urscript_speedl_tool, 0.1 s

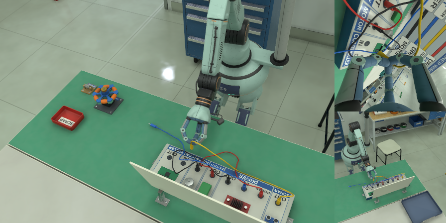R -5 1035 735, -34 55 -76, -22 -83 -51, 1, tips 0 -10 130, 8 -1 135, -8 0 134. Base. Camera 1191, -7 75 66, 100 9 0

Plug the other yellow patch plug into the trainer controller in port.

speedl(in_tool([-0.057, -0.082, 0.138, -0.09, -0.16, 0.19]), a=5)
rq_move(221)
set_thumb([0.000, 0.010, -0.009])
set_index([-0.005, -0.005, -0.009])
set_middle([0.005, -0.006, -0.009])
set_base([0.000, 0.000, 0.00])
